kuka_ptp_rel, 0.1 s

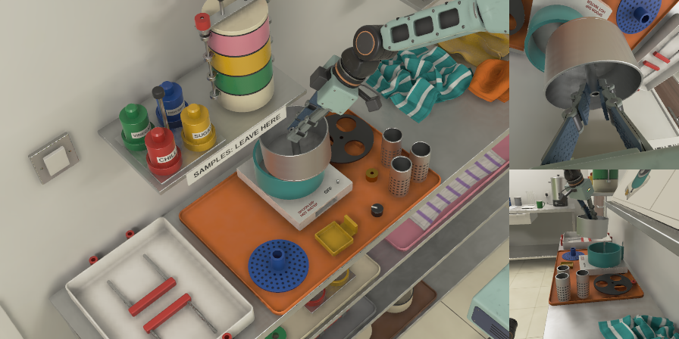R joints 29 27 38 107 16 27 -54, 594 129 263, 37 42 -83, -70 71 5, 16. Torso joints 421. Base. Camera -203 831 1474, 50 -37 -78, -66 -75 -7

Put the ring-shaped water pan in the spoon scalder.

PTP_REL {A1 1.84, A2 3.76, A3 1.43, A4 -3.25, A5 -0.19, A6 1.96, A7 -5.61}
GRIP(11.1)
